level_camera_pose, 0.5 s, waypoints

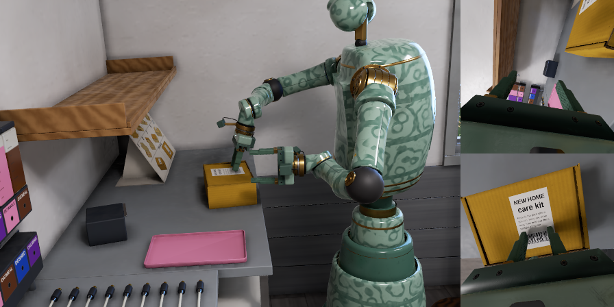R -17 549 1641, -31 95 -4, -12 0 99, 40. L 43 484 1424, -100 -1 7, -1 100 0, 80. Base. Camera 648, -2 29 96, 100 6 0
R496637660469595496488500599040 L511621606400499507499600500080 B500500500

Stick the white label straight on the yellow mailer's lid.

R496640660470595496488500599040 L511621606400499505499600500080
